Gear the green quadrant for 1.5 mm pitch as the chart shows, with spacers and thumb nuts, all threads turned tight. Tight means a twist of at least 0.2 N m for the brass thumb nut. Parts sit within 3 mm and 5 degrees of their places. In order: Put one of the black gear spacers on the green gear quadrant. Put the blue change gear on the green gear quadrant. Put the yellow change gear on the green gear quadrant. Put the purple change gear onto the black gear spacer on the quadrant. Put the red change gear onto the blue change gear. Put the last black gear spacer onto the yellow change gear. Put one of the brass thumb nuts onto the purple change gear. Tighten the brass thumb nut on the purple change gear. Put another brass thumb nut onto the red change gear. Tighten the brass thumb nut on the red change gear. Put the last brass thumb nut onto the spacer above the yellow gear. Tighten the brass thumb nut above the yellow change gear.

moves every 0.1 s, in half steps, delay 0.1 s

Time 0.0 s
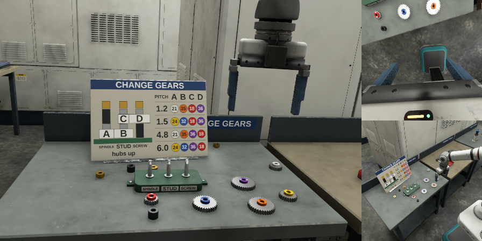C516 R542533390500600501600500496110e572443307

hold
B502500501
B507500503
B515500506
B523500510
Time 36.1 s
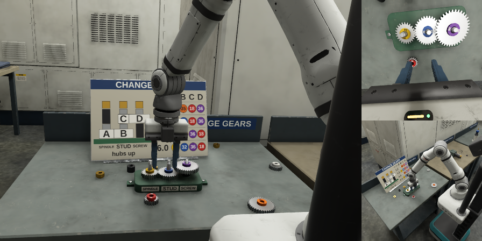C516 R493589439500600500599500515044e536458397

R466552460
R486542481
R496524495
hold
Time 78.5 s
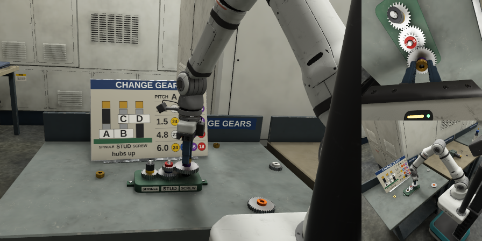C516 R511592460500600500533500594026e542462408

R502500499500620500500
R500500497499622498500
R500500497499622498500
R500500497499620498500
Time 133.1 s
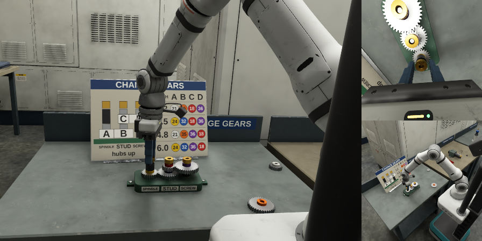C516 R484591456500600500499500400034e529468406

R500500500498380501500
R500500500500380500500
R500500500498380501500
R500498500498380501500
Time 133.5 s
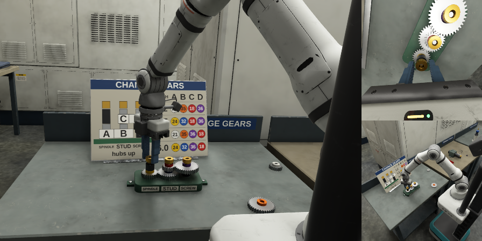C516 R484591456500600500573500432034e529468406

R502500499500380503500
R502500499501380502500
R500500500500380500500
R498498501500380500500
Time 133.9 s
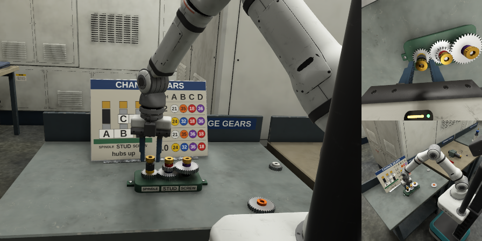C516 R484591456500600500600500509034e529468406

R500500500498380501500
R502500499498380501500
R500500500500380500500
R500500500500380500500
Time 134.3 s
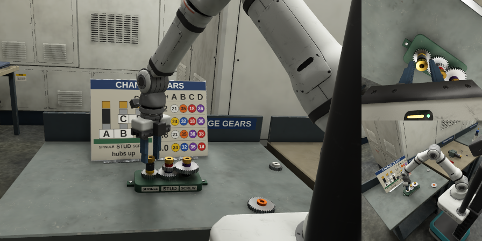C516 R484591456500600500561500580034e529468406

R500500500500380500500
R500498500498380501500
R500498500498380501500
R500500500500380503500
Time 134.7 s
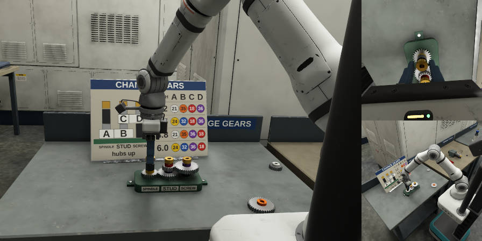C516 R484590456500600500472500596034e529468406

R502500499501380502500
R500500500501380502500
R500500500500378500500
R500500500500380500500
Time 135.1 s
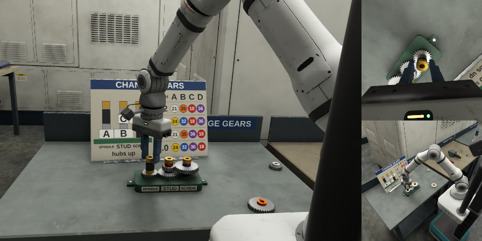C516 R484591456500600500415500553034e529468406

R500500500500382500500
R500498500498392501500
R500498500498408501500
R500500500500444500500
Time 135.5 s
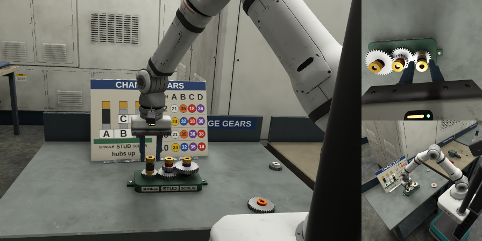C516 R484591456500600500403500475034e529468406

R500500500500476500500
hold
R500500500
hold
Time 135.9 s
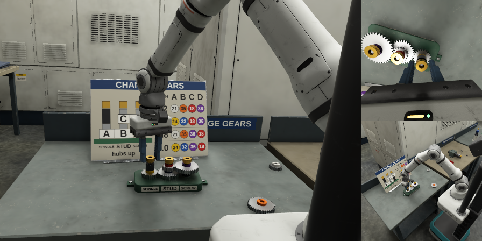C516 R484591456500600500413500451034e529468406

R500500497500520500483
R500500500500552500500
R500500500502584499500
R500500500502606499500
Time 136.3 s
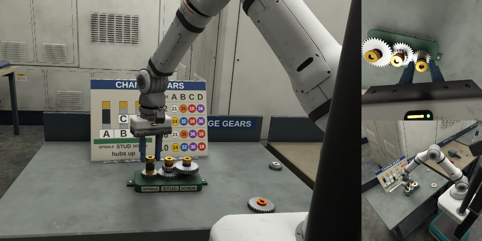C516 R484591456500600500406500465034e529468406

R500500500502616499500
R500500500500620500500
R500500500500620500500
R502500499502620499500
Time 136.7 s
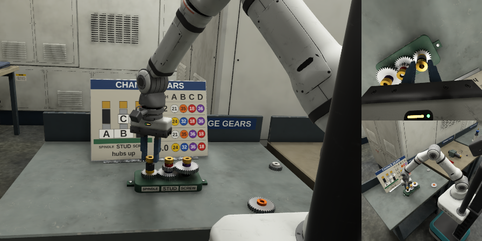C516 R484591456500600500408500540026e529468406

R502498499502620499500
R502498499499620498500
R502498499499620498500
R502498499500620500500
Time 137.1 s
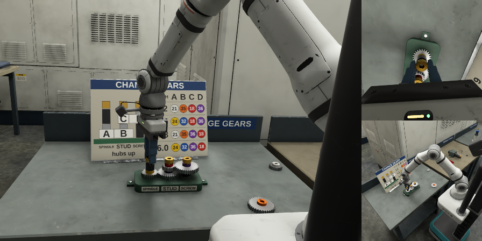C516 R484591456500600500468500595026e529468406

R502498499500622500500
R502498499499622498500
R502498499500620497500
R502498499500620497500
